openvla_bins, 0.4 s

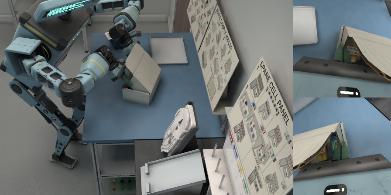R -83 -72 1744, 64 67 39, -31 69 -66, 2. L -19 -207 1879, 64 67 39, -28 67 -69, 2. Base. Camera 1318, 3 -70 -72

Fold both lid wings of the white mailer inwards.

128 128 128 128 127 127 83 128 128 128 128 128 128 0 128 128 128
